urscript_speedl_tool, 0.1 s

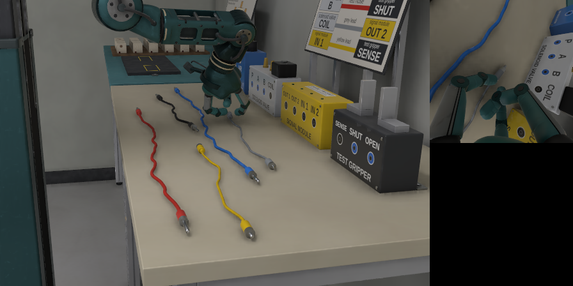R 41 295 1270, 22 75 63, 85 -46 26, 23, tips 0 -17 145, -19 -11 99, -18 10 152. Base. Camera 1145, 0 29 96, 100 -1 0

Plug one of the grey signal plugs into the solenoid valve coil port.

speedl(in_tool([-0.003, -0.010, 0.031, 0.00, 0.00, 0.00]), a=5)
rq_move(216)
set_thumb([0.000, 0.000, 0.000])
set_index([0.000, 0.000, 0.000])
set_middle([0.000, 0.000, 0.000])
set_base([0.000, 0.000, 0.00])
